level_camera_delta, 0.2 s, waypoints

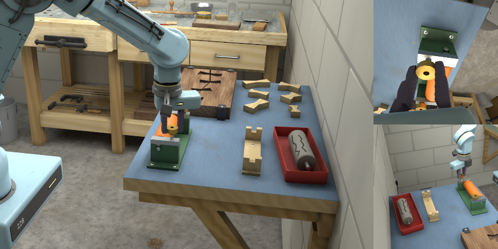R -34 468 998, 0 100 1, -97 0 -24, 27. Camera 571, 1 42 91, 100 -3 0

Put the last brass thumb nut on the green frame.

R500508500499504499473
